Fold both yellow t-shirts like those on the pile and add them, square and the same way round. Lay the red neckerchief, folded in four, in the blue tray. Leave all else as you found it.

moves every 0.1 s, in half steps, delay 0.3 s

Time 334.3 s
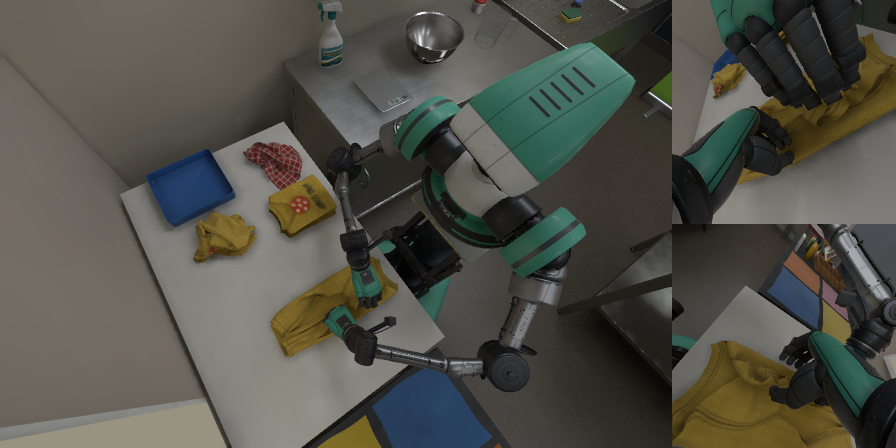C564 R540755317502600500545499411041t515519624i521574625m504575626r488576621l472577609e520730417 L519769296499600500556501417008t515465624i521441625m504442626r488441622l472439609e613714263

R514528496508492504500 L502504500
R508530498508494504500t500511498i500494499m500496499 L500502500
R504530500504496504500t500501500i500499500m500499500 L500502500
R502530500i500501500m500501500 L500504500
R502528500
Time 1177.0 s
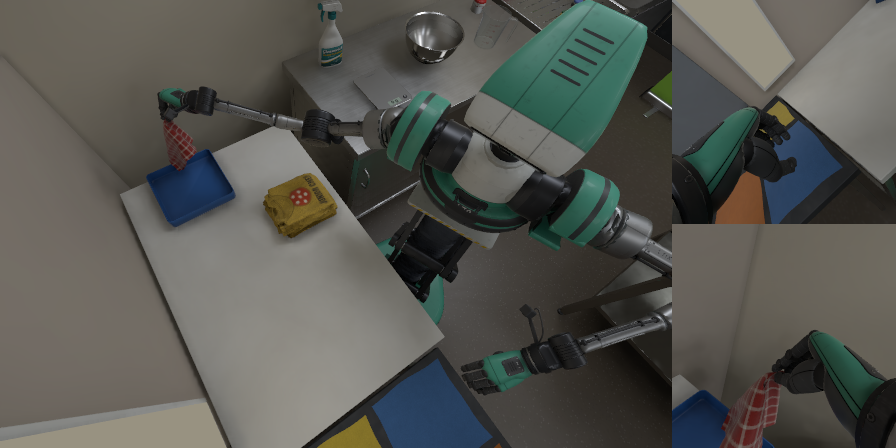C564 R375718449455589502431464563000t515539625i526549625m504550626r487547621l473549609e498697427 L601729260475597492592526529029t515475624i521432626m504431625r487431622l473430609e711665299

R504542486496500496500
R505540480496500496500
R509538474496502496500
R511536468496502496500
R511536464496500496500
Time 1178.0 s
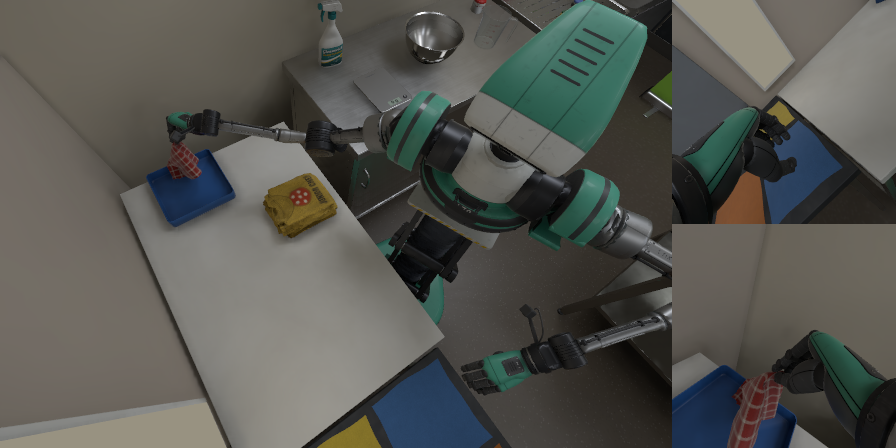C564 R380735436460592496430472566000t515539625i526549625m504550626r487547621l473549609e501705422 L601729261475597491592526529029t515475624i521432626m504431625r487431622l473430609e711665299

R513534462494500496500
R511534466496500496500
R511532466496502496500
R511532464494502494500
R511532464494502494500
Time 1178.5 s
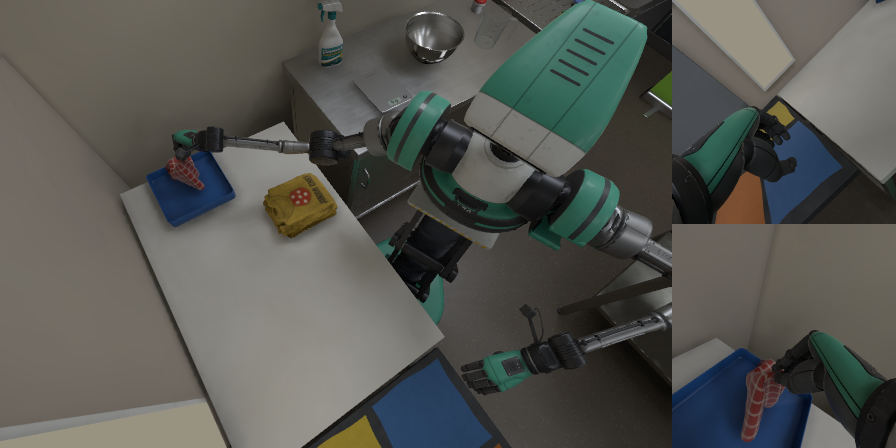C564 R383744426463593493429477567000t515539625i526549625m504550626r487547621l473549609e503710418 L601729260475597491592526529029t515475624i521432626m504431625r487431622l473430609e711665299

R511530464494500494500
R511530464494500494500
R511530464494502494500
R513532464494502494500
R511530464494502494500
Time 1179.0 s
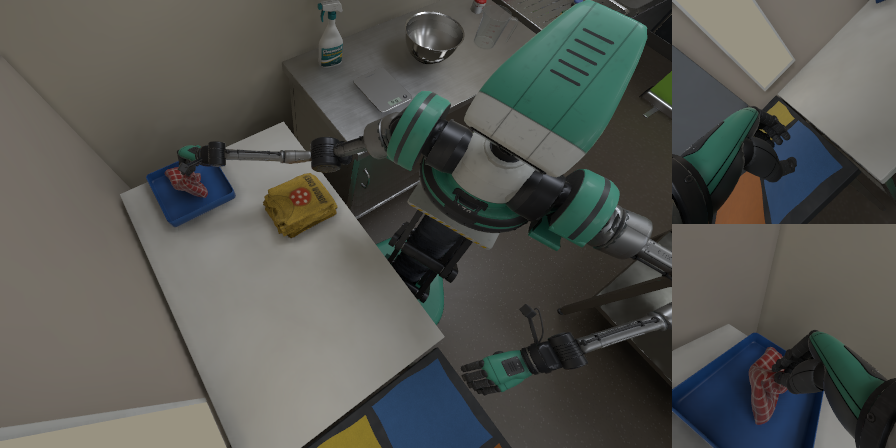C564 R387753416468594488429484569000t515539625i526549625m504550626r487547621l473549609e504713413 L601729260475597491592526529029t515475624i521432626m504431625r487431622l473430609e711665299

R511530466494502494500
R509532466494502494500
R509534470494500494500
R507534474494500494500
R505532480496500494500
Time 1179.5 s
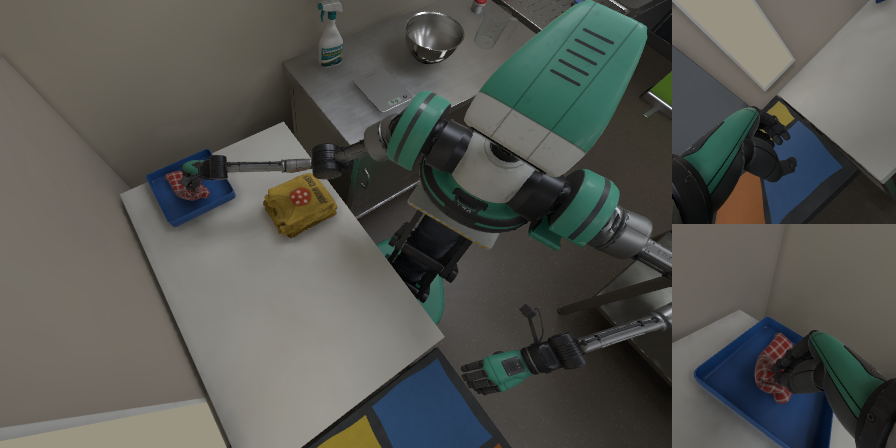C564 R390761406472595484430492571000t515539625i526549625m504550626r487547621l473549609e505715408 L601729260475597491592526529029t515475624i521432626m504431625r487431622l473430609e711665299

R503528484496500494500
R504524486496500496500
R504522488496500498500
R502518490496500498500
R500514494
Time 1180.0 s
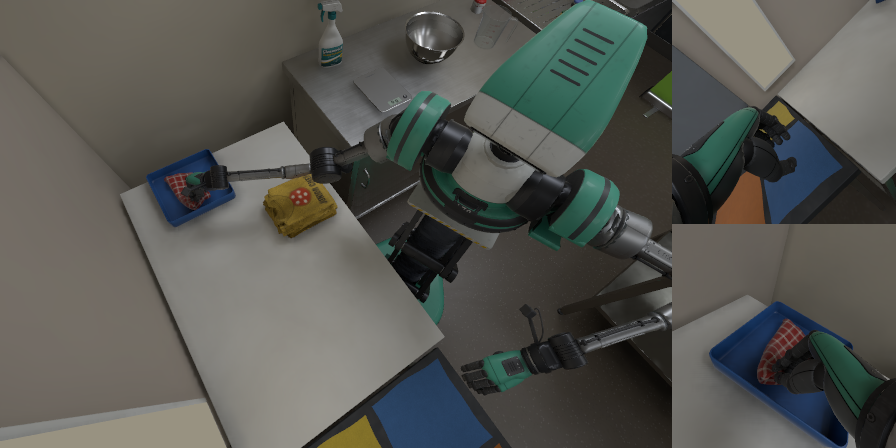C564 R392769401477595480430499571000t515539625i526549625m504550626r487547621l473549609e504714405 L601729260475597491592526529029t515475624i521432626m504431625r487431622l473430609e711665299

R500510496498500498500
R502506498
hold
R500500500
hold
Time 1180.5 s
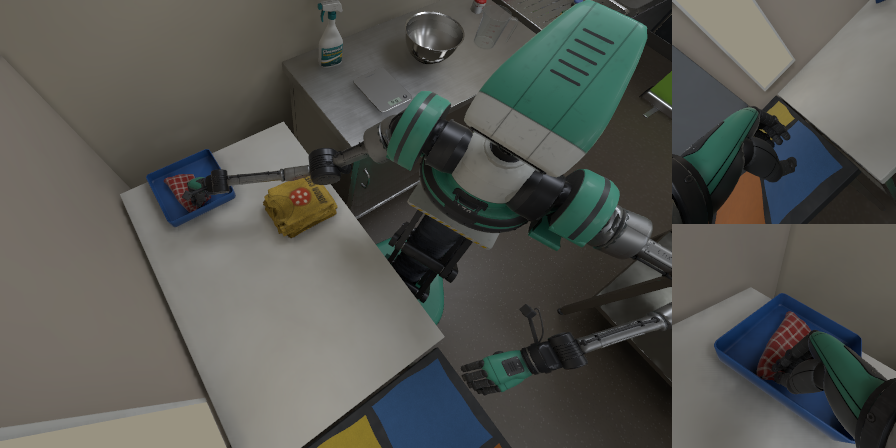C564 R392773399479595477430501571000t515539625i526549625m504550626r487547621l473549609e503713404 L601729260475597491592526529029t515475624i521432626m504431625r487431622l473430609e711665299

hold
R500500500
R502500496
R506502492
R506504490
R508504490
R508502490
R508502490
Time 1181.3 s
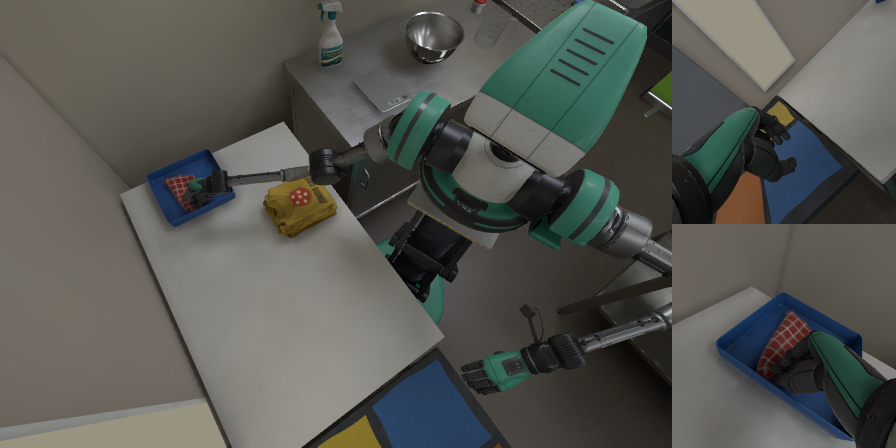C564 R393773398479595477430501571000t515539625i526549625m504550626r487547621l473549609e504714403 L601729261475597491592526529029t515475624i521432626m504431625r487431622l473430609e711665299

R506502490
R506502488
R506500488
R506500490
R508500490
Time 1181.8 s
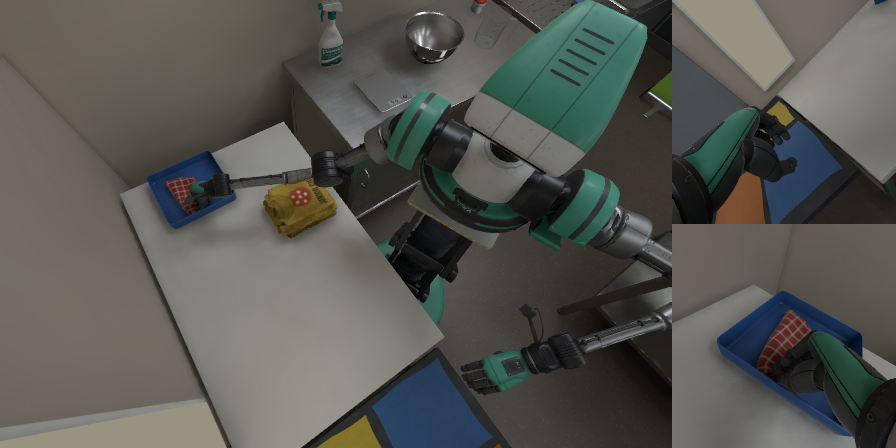C564 R395774395479595478430501571000t515540625i526549625m504550626r487547621l473549609e506716403 L601729261475597491592526529029t515475624i521432626m504431625r487431622l473430609e711665299

R508500490
R506500490
R506500490
R508502490
R508502492
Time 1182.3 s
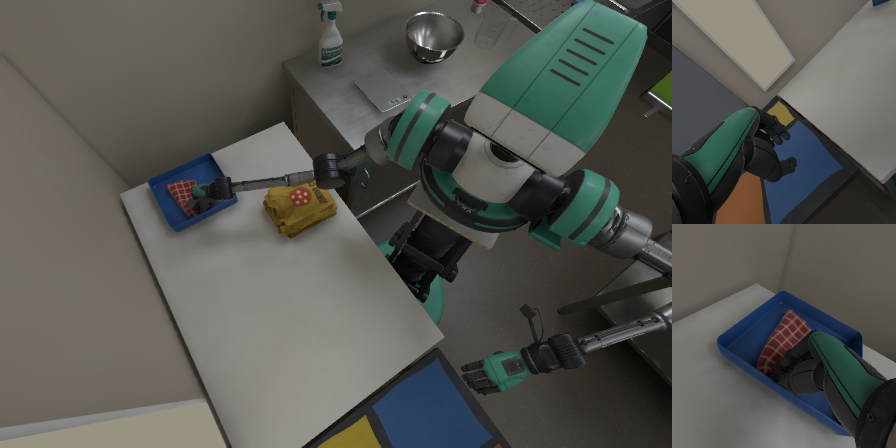C564 R396773392479595478430501571000t515540625i526549625m504550626r487547621l473549609e507717402 L601729261475597491592526529029t515475624i521432626m504431625r487431622l473430609e711665299

R504500494
hold
hold
hold
R500500498
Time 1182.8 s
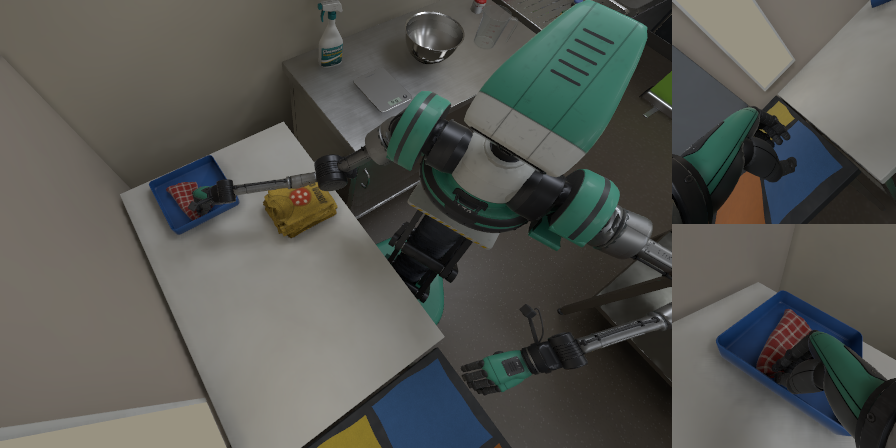C564 R398774391479595478430501572000t515540625i526549625m504550626r487547621l473549609e508718401 L601729261475597491592526529029t515475624i521432626m504431625r487431622l473430609e711665299

R502500496
R504500492502500498500
R508500488
R509500484502498498500
R513500482504498496500
R515500477504498496500
R517500471504498496500
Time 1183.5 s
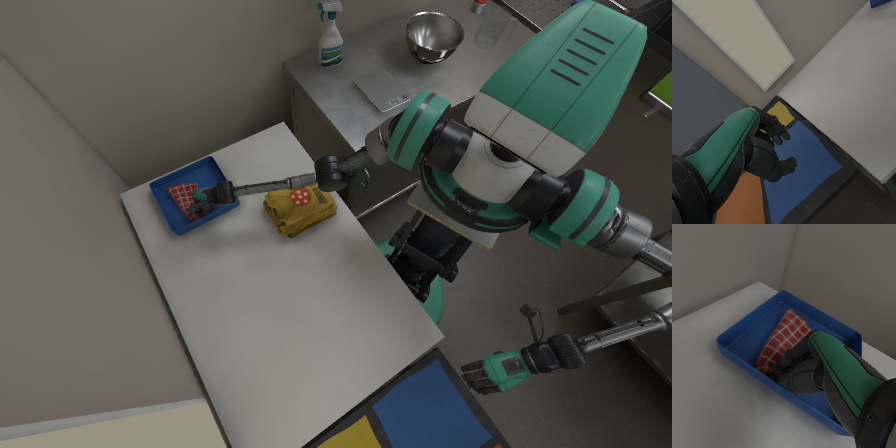C564 R399773389479595478430501571000t515540625i526549625m504550626r487547621l473549609e508719401 L601729261475597491592526529029t515475624i521432626m504431625r487431622l473430609e711665299

R519502467506498496500
R523500463506498494500e506506492
R525500461506498494500
R527500459506498494500
R528500453508498492500
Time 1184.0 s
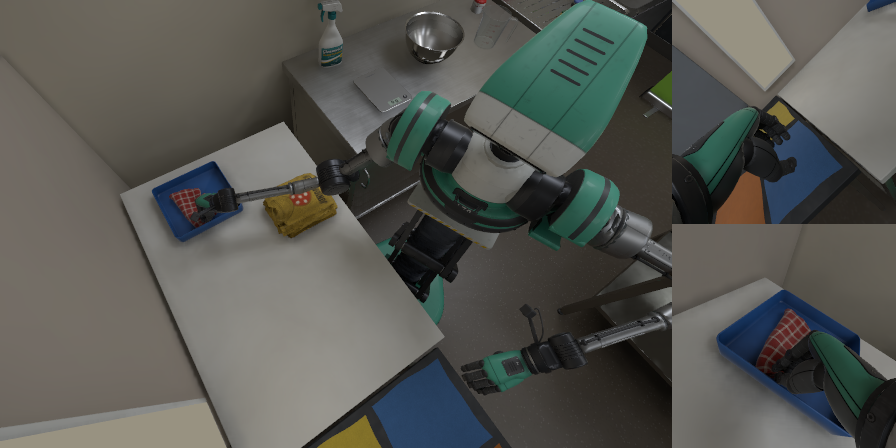C564 R404774382483597482429501570000t515540625i526549625m504550626r487547621l473549609e511721398 L601729261475597491592526529029t515475624i521432626m504431625r487431622l473430609e711665299

R530502451508496492500
R530500451506496494500
R530500451502496496500
R530500451502496498500t502523491i494489495m501494497
R530502453502496498500
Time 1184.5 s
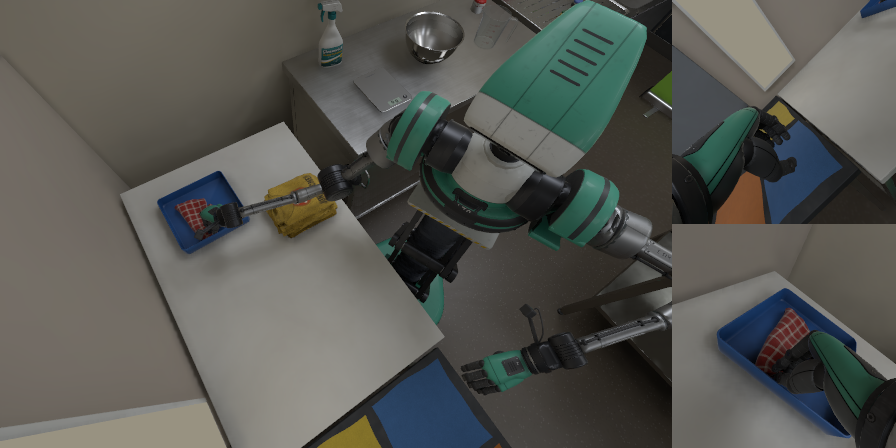C564 R410773372489599488427501569000t515540625i526549625m504550626r487547621l473549609e512722394 L601729261475597491592526529029t515475624i521432626m504431625r487431622l473430609e711665299

R532502453500494498500
R532502451500494500500t503515495i498489496m500494498
R530502451502496500500t502513496i499490497m500495498
R530502451502496498500t503515495i499489496m501494498
R530502453500496498500t503518493i498488495m501494497
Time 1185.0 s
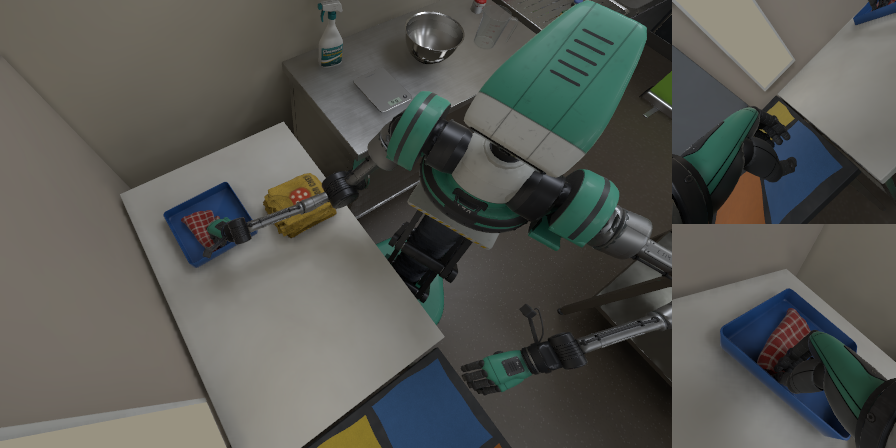C564 R419773359492599489424501566000t514541625i522552626m504551626r487547621l473549609e517724389 L601729261475597491592526529029t515475624i521432626m504431625r487431622l473430609e711665299

R530502451500494498500t503521492i498487495m501493496
R530502453t503524491i497486495m501492496
R530502451502496500500t504526489i497485494
R530502453500496500500t504526489
R532502451500494500500t505526489i500483493
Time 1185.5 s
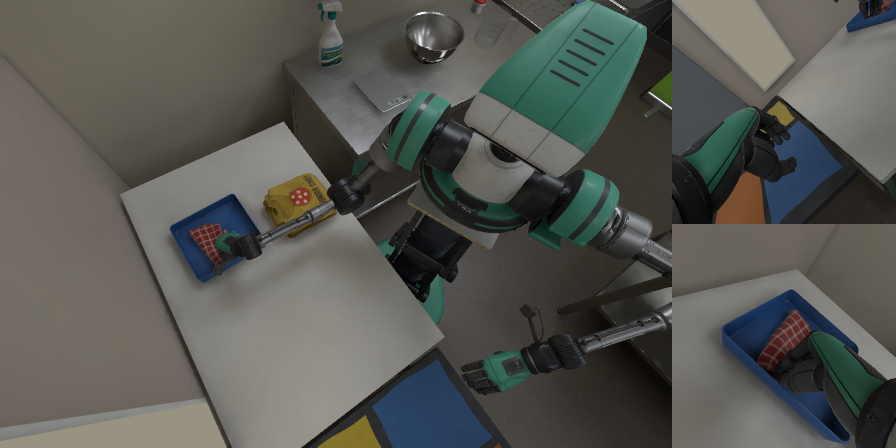C564 R428773345493599489421501562000t514540625i523551626m504550626r487547621l473549609e521726383 L601729261475597491592526529029t515475624i521432626m504431625r487431622l473430609e711665299

R532502453498496500500e506502494
R532502451496496500500e500502502
R531502455496496502500i493488495e502502498
R530502453498494502500t503523491i493490496e504500494
R532502451498494502500t503525489i493489495e502498494
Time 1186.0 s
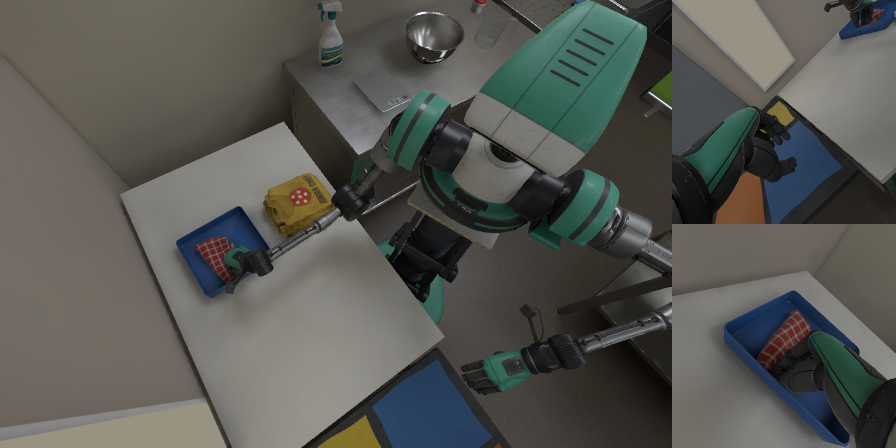C564 R437773333493599489419501559000t514540625i527548625m504551627r487547621l473549609e524726380 L601729260475597492592526529029t515475624i521432626m504431625r487431622l473430609e711665299

R530504451496496502500t504526488i494487494m501491495e502498492
R530504451496496500500t505526489e502498492
R532504453496494500500e500496492
R532502453i494490495e502496490
R532502451496496502500e500494488
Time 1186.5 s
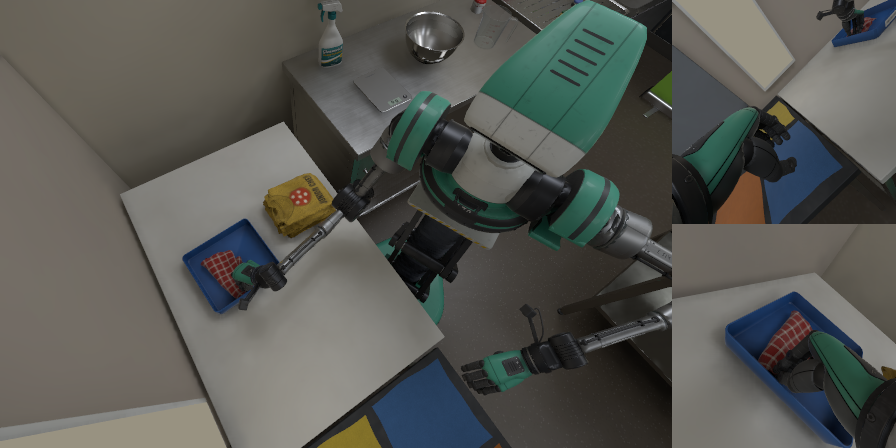C564 R444773322491599486417501556000t513540625i524548625m504551627r487547621l473549609e524726379 L601729261475597491592526529029t515475624i521432626m504431625r487431622l473430609e711665299

R530504451496496502500e496494488
R530502453498496502500e494492488
R530504453498496500500e492490486
R530504451498496500500e491486484
R530502451496496500500e493486482
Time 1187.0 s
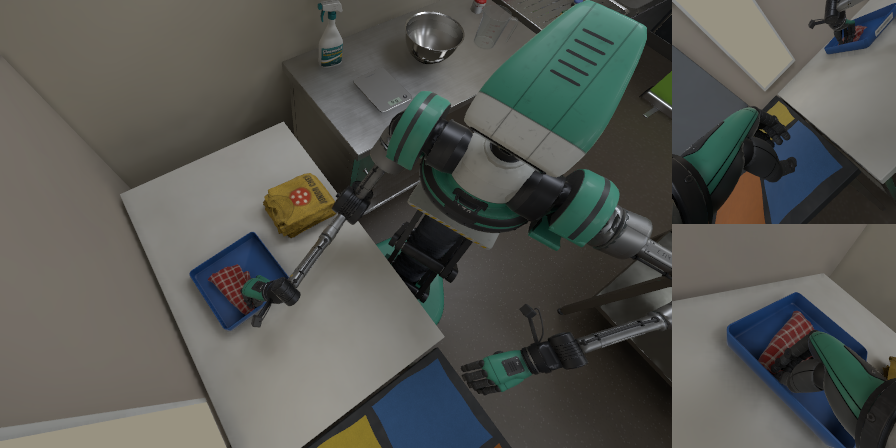C564 R452773309490598483415501553000t514541625i527548625m505552627r487547621l473549609e524725376 L601729261475597491592526529029t515475624i521432626m504431625r487431622l473430609e711665299

R532502451496496500500e495486480
R532502453498496500500t502519493i493491497m500492497e495484478
R530502453498496500500t502513496i493494498m499493497
R530502453498496502500
R530502451498496502500t503515495i498491497
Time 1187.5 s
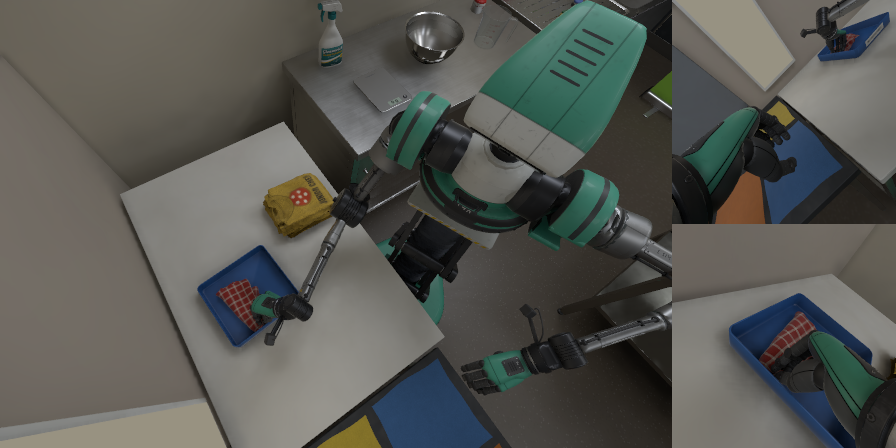C564 R461773296490598480413501550000t514541625i527548625m505552627r487547621l473549609e522722372 L601729261475597491592526529029t515475624i521432626m504431625r487431622l473430609e711665299

R528500453496496502500t504517494i499489496m501493497
R527500455t504515495i499490497
R525500459498498500500t504514495i498491497
R525502461498498500500t504517494i497490496
R521502467498498502500t503515495i498492497
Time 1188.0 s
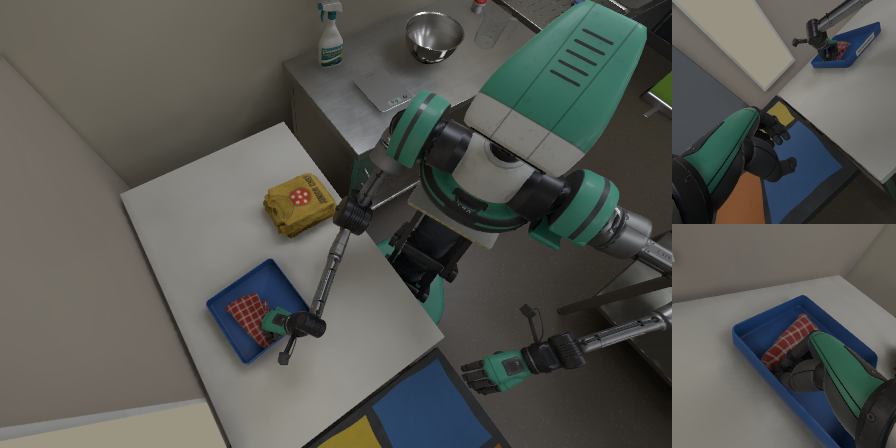C564 R470773283489597478411501546000t512540625i523550626m503551627r487547621l473549609e526717362 L601729261475597491592526529029t515475624i521432626m504431625r487431622l473430609e711665299

R519500471498498502500t504517494i498490496
R515500475498498500500t504519493i498489495m502492496
R513502480498498500500t504517494i498490496m502493497
R509502482t504514495i499491496m501494497
R508502486t504515495i499490496m500493497
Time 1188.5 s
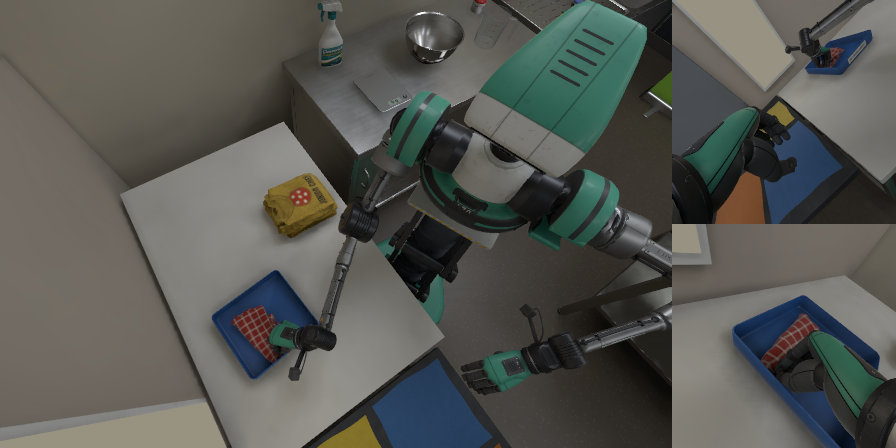C564 R476773274489597476410501544000t512540625i522551626m503551627r487547621l473549609e529713355 L601729261475597491592526529029t515475624i521432626m504431625r487431622l473430609e711665299

R506502492t504518494i499489496
R504502494t504520493i498487495m501492496
Rt504523491i498486494
Rt505525490i497486494m502491496
Rt505527488i496485493m502490495
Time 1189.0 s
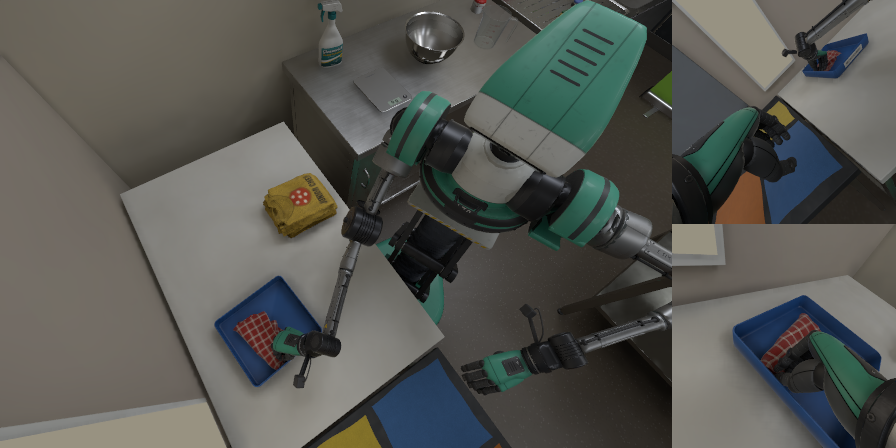C564 R478773270489596475410501544000t513540625i522551626m503551627r487547621l473549609e530711352 L601729261475597491592526529029t515475624i521432626m504431625r487431622l473430609e711665299

Rt505527489
hold
R498500502i493488495m500490495
R496498504
R494496510500498502500i496486494
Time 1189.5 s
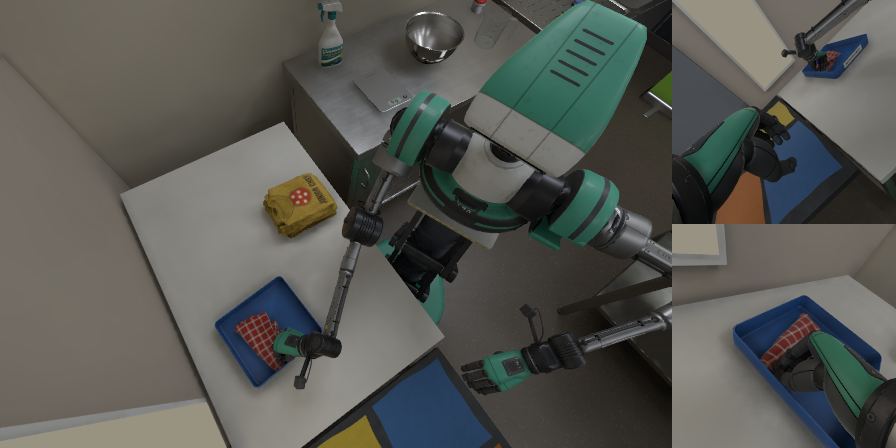C564 R478773270489596475410501544000t514541625i527548625m505552627r487547621l473549609e530711352 L601729261475597491592526529029t515475624i521432626m504431625r487431622l473430609e711665299

R494492514
R495486516500498500500
R494478514500496500500
R494470514500494500500
R494468512500494500500
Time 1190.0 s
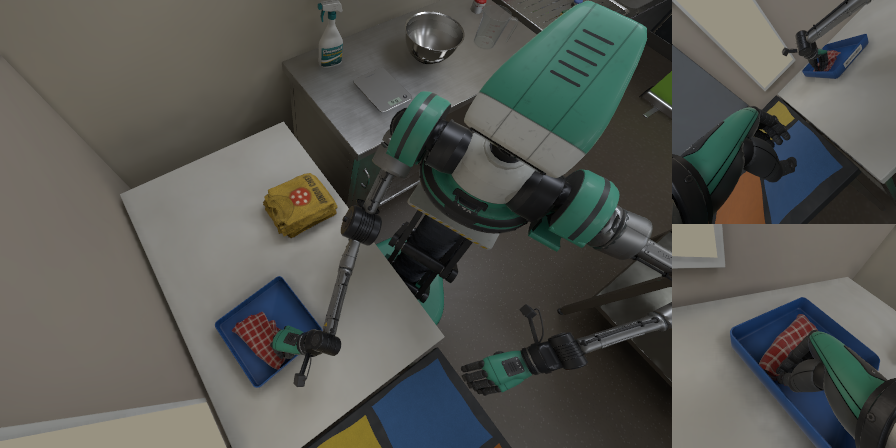C564 R477772272489596475410501543000t509540625i517550625m502552627r487547621l473549609e529714355 L601729260475597492592526529029t515475624i521432626m504431625r487431622l473430609e711665299

R494466512500494500500
R496466512502492502500
R494466514502492504500e483506521
R496466512504492504500
R496466514504490504500
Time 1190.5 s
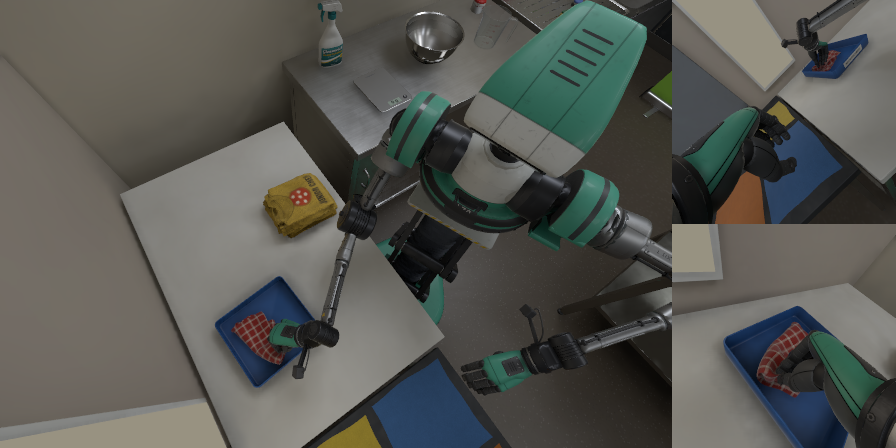C564 R476764275490596475408501538000t509540625i517550625m503553627r487547621l473549609e527717361 L601729260475597492592526529029t515475624i521432626m504431625r487431622l473430609e711665299

R496466512504490502500
R496470512504492502500e481498517
R496472510504492504500e480496515
R496476508502492504500
R498480506502494502500
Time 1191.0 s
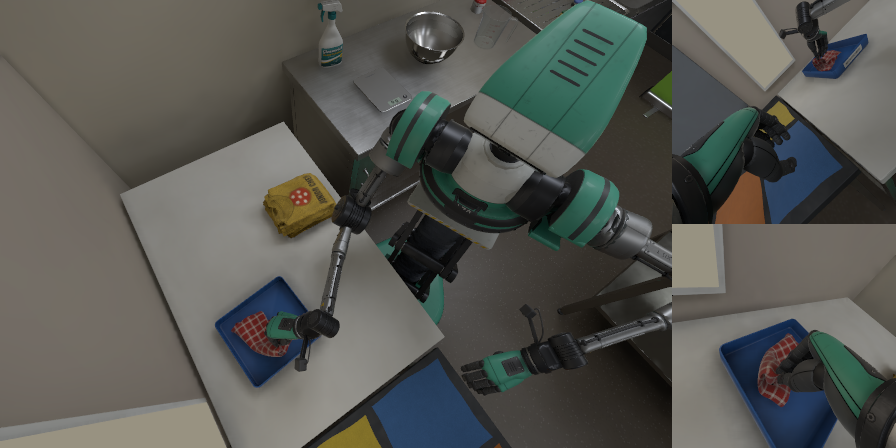C564 R474756278489597476405497531000t509540625i517550625m503553627r487547621l473549609e523718365 L601729260475597492592526529029t515475624i521432626m504431625r487431622l473430609e711665299

R500488504
R500492504502498500500
hold
hold
hold
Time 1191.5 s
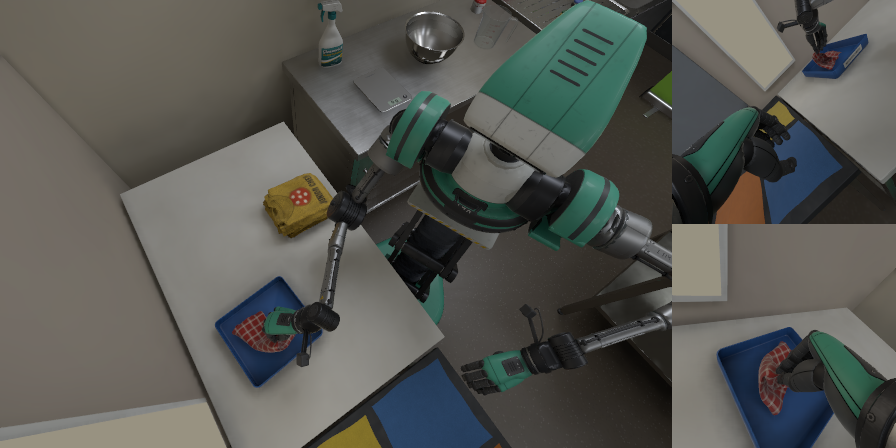C564 R473750280488597478404494526000t509540625i517550625m503553627r487547621l473549609e520718368 L601729261475597491592526529029t515475624i521432626m504431625r487431622l473430609e711665299

hold
R500496500
R498492502500498500500
R498486504500494502500
R496480508500492502500
R496472510502490504500
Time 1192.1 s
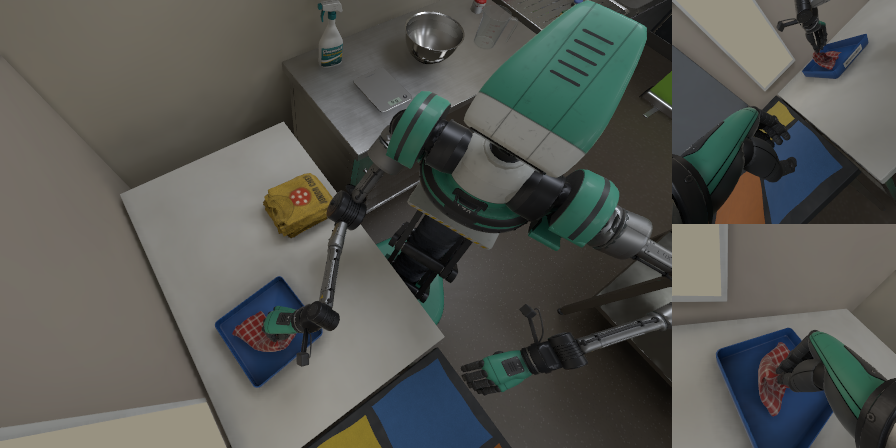C564 R473749281488597478403494525000t509540625i517550625m503553627r487547621l473549609e520718368 L601729260475597492592526529029t515475624i521432626m504431625r487431622l473430609e711665299

R496466512502488504500
R496460514502486504500
R495454516502482504500
R495450520504480506500
R495448520504480506500
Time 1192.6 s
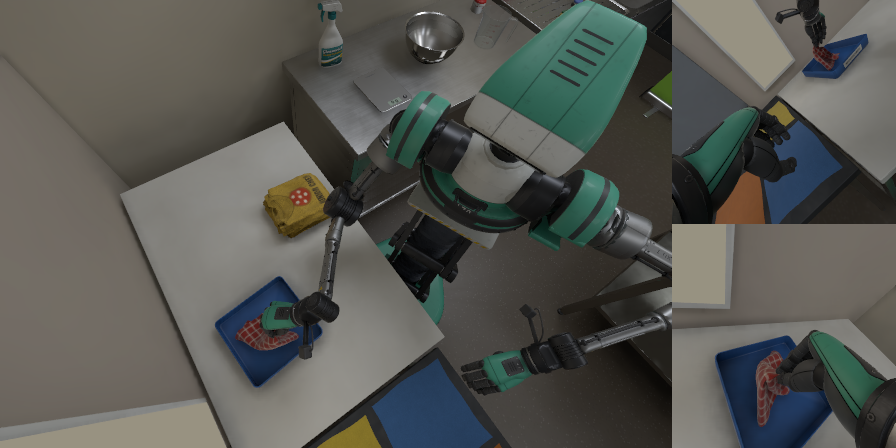C564 R472742283488597478402491516000t509540625i517550625m503553627r487547621l473549609e518718371 L601729260475597492592526529029t515475624i521432626m504431625r487431622l473430609e711665299

R495450520502480506500e475490529
R497452518502480506500e473490529
R499454520502480506500
R499456520502478506500
R499456520500478506500
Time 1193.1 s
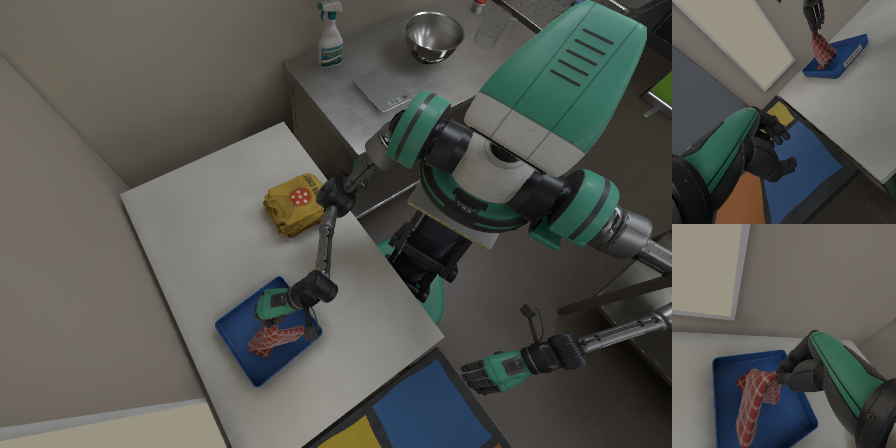C564 R470728288486596478401485497000t509540625i517550625m503553627r487547621l473549609e511716380 L601729260475597492592526529029t515475624i521432626m504431625r487431622l473430609e711665299

R501458520500480506500
R503458518500480506500
R503460518502478506500
R503466520502478506500
R503468520500480506500
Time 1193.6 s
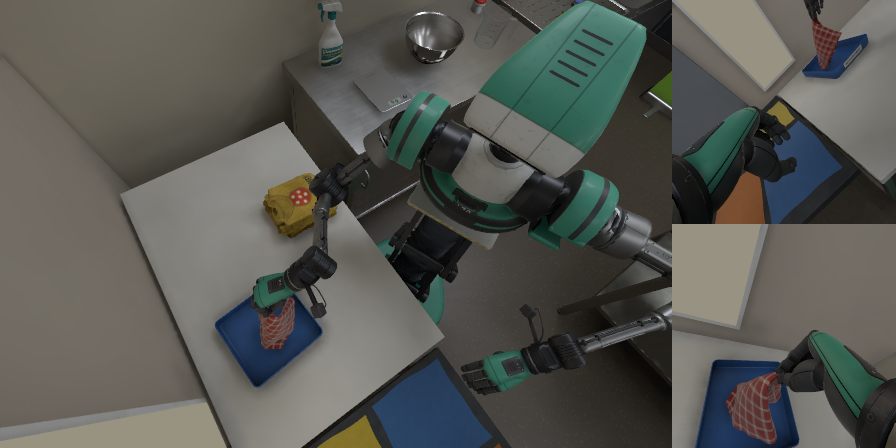C564 R470717293485596475405480478000t509540625i517550625m503553627r487547621l473549609e506714387 L601729261475597491592526529029t515475624i521432626m504431625r487431622l473430609e711665299

R503470520498480506500
R503472522498478506500
R505476522498478506500
R505476522498480506500
R505480522498480504500
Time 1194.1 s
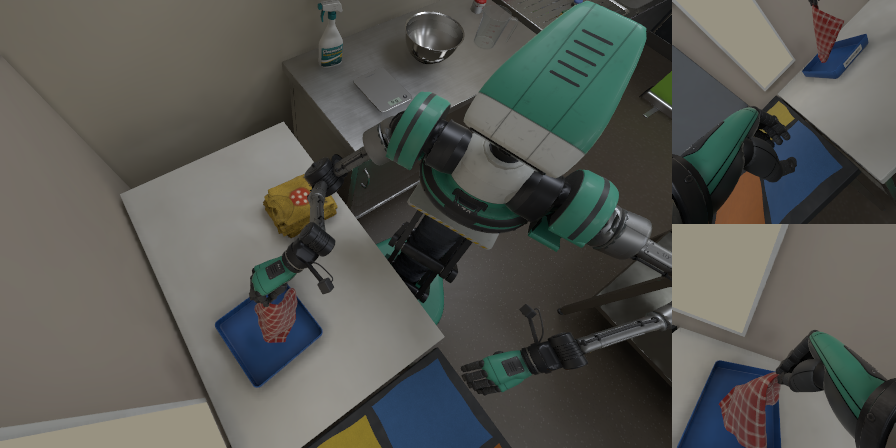C564 R470708298485595472412474460000t509540625i517549625m503553627r487547621l473549609e503713396 L601729260475597492592526529029t515475624i521432626m504431625r487431622l473430609e711665299

R507482520498482504500
R507486518500484504500
R505488516500486504500
R504490512498488502500e497490526
R502494510498492502500
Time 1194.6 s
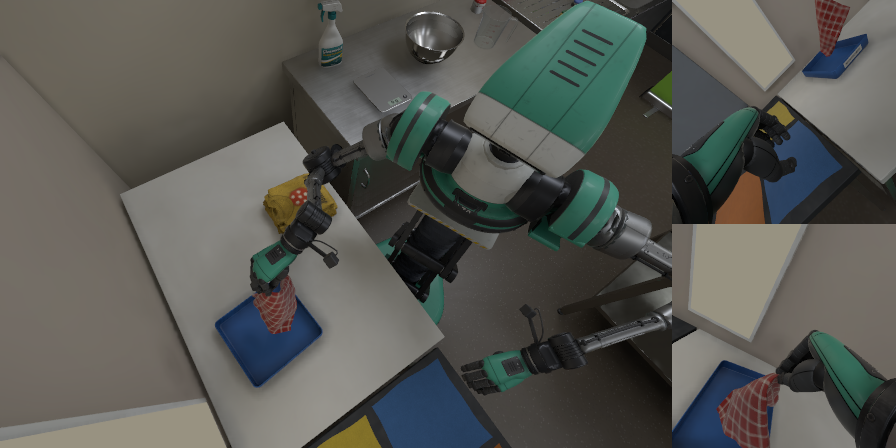C564 R471703304485594468421469447000t509540625i517549625m503553627r487547621l473549609e501711405 L601729261475597492592526529029t515475624i521432626m504431625r487431622l473430609e711665299

R502496506500494502500
hold
R502498500500498500500
hold
hold
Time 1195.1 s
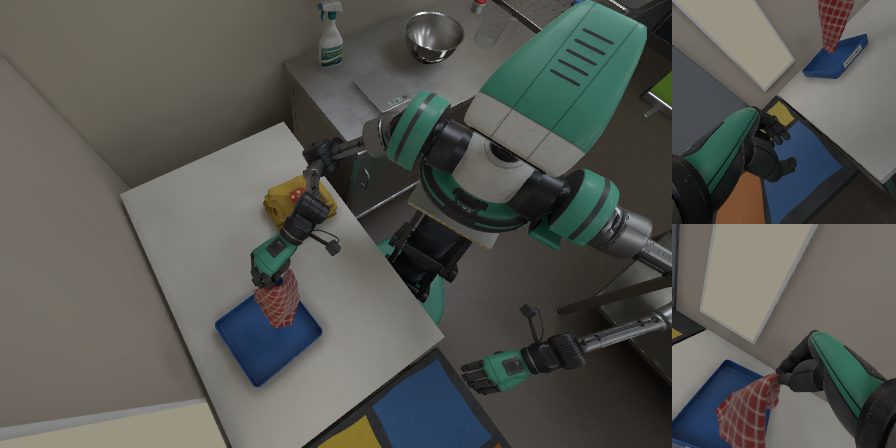C564 R472702306486593466426468441000t509540625i517549625m503553627r487547621l473549609e501710409 L601729261475597491592526529029t515475624i521432626m504431625r487431622l473430609e711665299

hold
hold
hold
hold
hold
hold
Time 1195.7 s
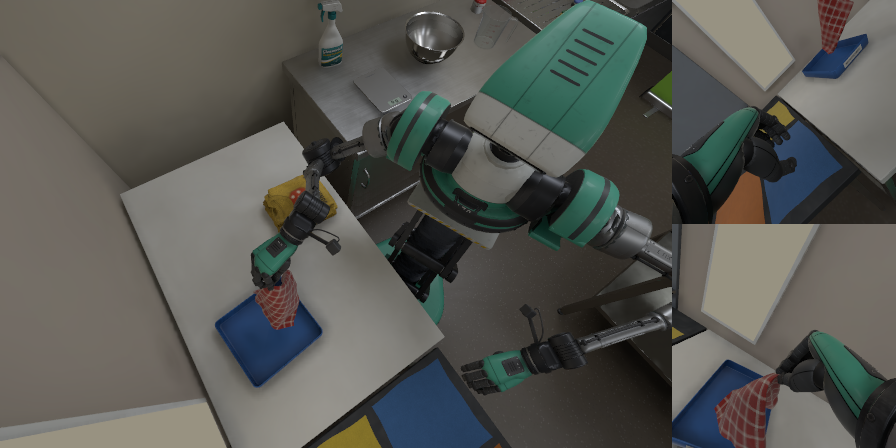C564 R472702306486593466426467441000t509540625i517549625m503553627r487547621l473549609e501710409 L601729261475597491592526529029t515475624i521432626m504431625r487431622l473430609e711665299

hold
hold
hold
hold
hold
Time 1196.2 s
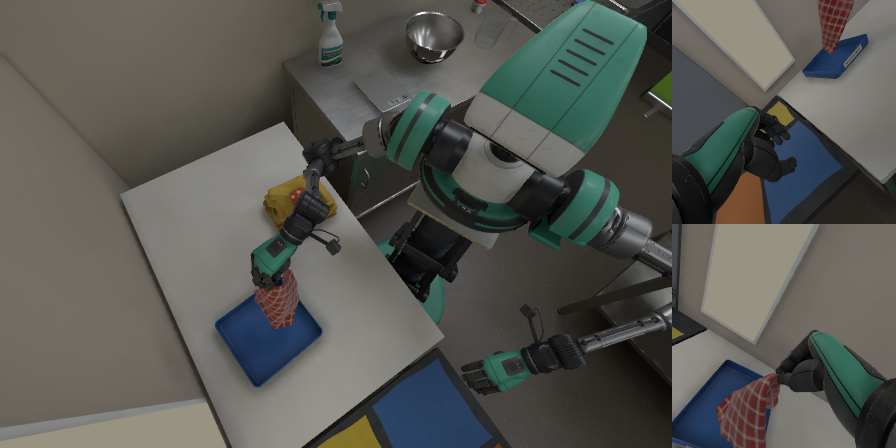C564 R472702306486593466426467441000t509540625i517549625m503553627r487547621l473549609e501710409 L601729260475597491592526529029t515475624i521432626m504431625r487431622l473430609e711665299

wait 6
R504500494500498500500 B500500497
R508500486500496500500 B500500493
R511500478500496500500 B501500488
R515500473500494500500 B501499485
R519500467500492500500 B501499482
R521500463500492500500 B501500480
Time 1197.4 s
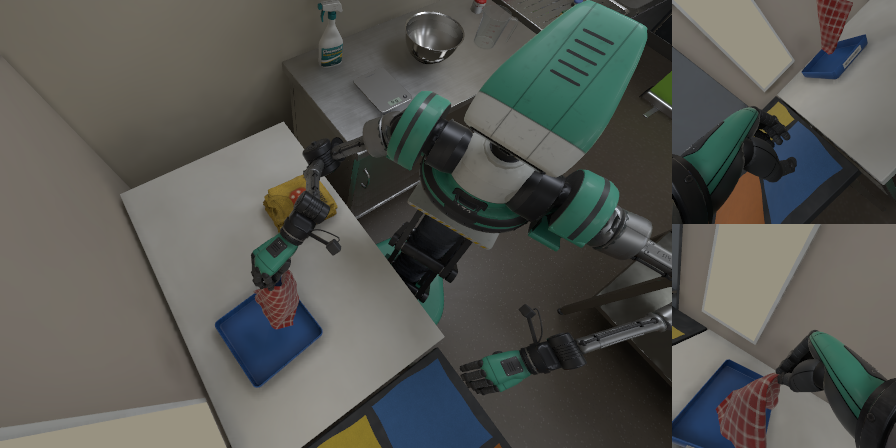C564 R472702306486593466426467441000t509540625i517549625m503553627r487547621l473549609e501710409 L599729261475597492593526527029t515475624i521432626m504431625r487431622l473430609e710665297

R521498463498492500500 B501500479
R523498461500492500500 B501499479
R521500463500492500500 B501499479
R519500467500492500500 B501500481
R515500473500494500500 B501500484
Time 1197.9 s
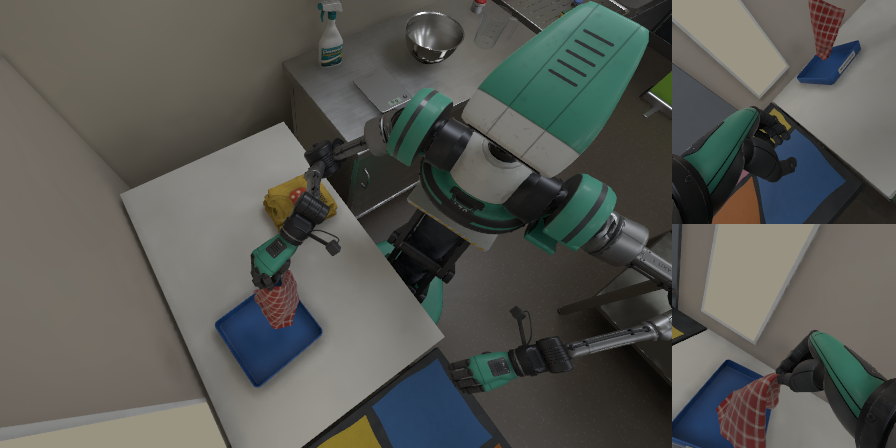C564 R472702305486593466426467441000t509540625i517549625m503553627r487547621l473549609e503710408 L592729261475597493594526522029t515475624i521432626m504431625r487431622l473430609e705665291

R513498478498496500500 B501499487
R510498486498496500500 B500499491
R506500494 B500500495
hold
hold
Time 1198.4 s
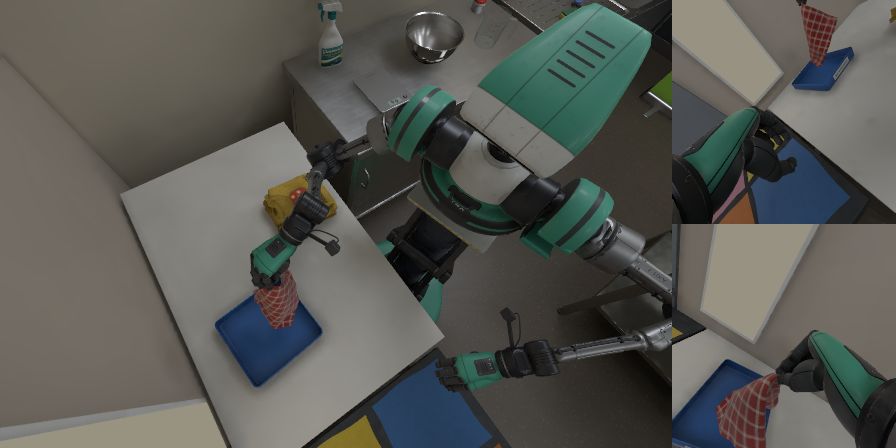C564 R472702305486593466426467441000t509540625i517549625m503553627r487547621l473549609e504711409 L583729262474597495595526515029t515475624i521432626m504431625r487431622l473430609e698665284

hold
hold
hold
hold
hold
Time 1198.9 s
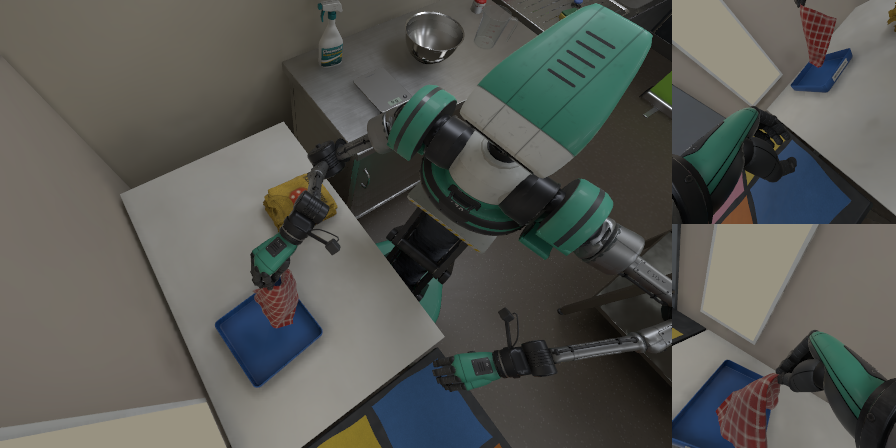C564 R472702306486593465426467441000t509540625i517549625m503553627r487547621l473549609e505711409 L583729262474597495595526515029t515475624i521432626m504431625r487431622l473430609e698665284

hold
hold
hold
hold
hold
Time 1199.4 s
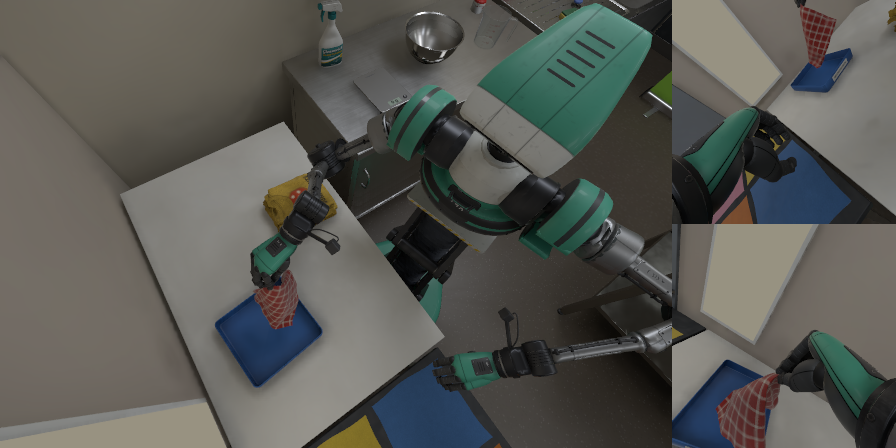C564 R472702306486593465426467441000t509540625i517549625m503553627r487547621l473549609e505711409 L583729262474597495595526515029t515475624i521432626m504431625r487431622l473430609e698665284

L498500502t500502501i500498500m500498500r500498500l500497500
L494498502498500500500t500507501i500492500m500493500r500492500l500492500
L486498504496502500500t500512500i500487500m500488500r500489500l500487500
R500498498500502500500 L480498509492502500500t500516500i500484500m500484500r501487500l500484499
L472498511490502500500t500517500i500484500m500483500r501485500l500485498
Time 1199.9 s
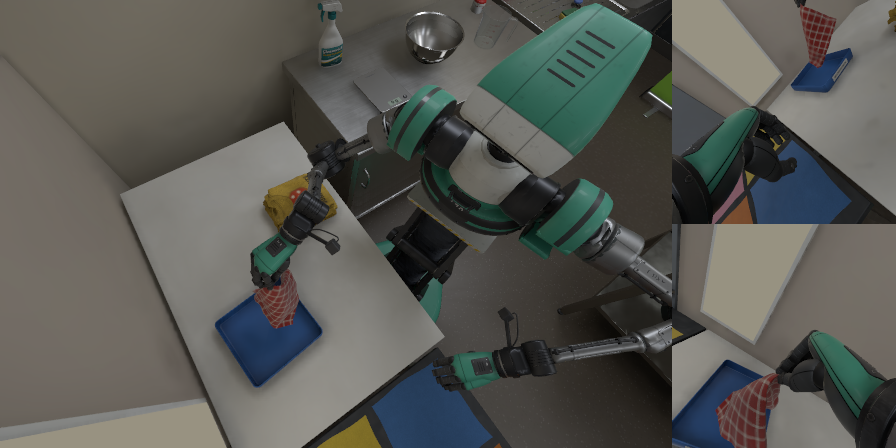C564 R472702306486593465426467441000t509540625i517549625m503553627r487547621l473549609e505711409 L582729262474597495595526515035t515478625i521429626m504428625r487428622l473426610e697665283

R498500498500502500500 L466496513490504500500t500512500i500489500r500487500l500490498
R498500498500502500500 L459496517488506498500
R498498496500502500500 L455496521484506499500
R498498496500504500500 L447496524482506501500
R498498496500504500500 L441496526480506501500
